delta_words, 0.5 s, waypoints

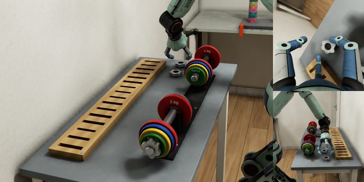R 172 570 1624, 22 75 62, -24 66 -71, 69, tips 0 -43 147, 36 22 147, -37 21 147. Base. Camera 635, -3 42 91, 100 6 0

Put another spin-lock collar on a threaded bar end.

R right 2 down 24 near 2 tipaway 0 open 1t500500501i500500500m500500500 B500500500
